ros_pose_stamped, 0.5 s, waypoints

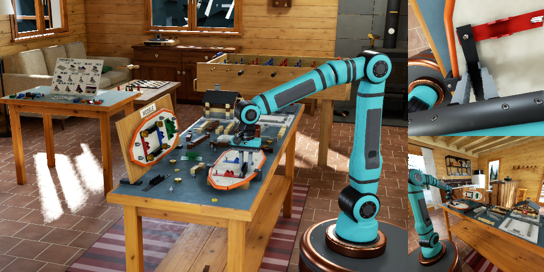R 584 77 55, 0 0 -100, 92 -39 0, 21. Base. Camera 965 1904 735, -11 -95 -28, -99 12 0
pose: {position: {x: 0.5843, y: 0.0771, z: 0.0553}, orientation: {x: 0.835, y: 0.551, z: 0.001, w: 0.001}}
gripper: {position: 0.0208}
base: {forward: 0.0000, left: 0.0000, turn_left: 0.000}

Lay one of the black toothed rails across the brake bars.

pose: {position: {x: 0.5846, y: 0.0766, z: 0.0538}, orientation: {x: 0.837, y: 0.547, z: 0.001, w: 0.002}}
gripper: {position: 0.0358}
base: {forward: 0.0000, left: -0.0001, turn_left: 0.000}
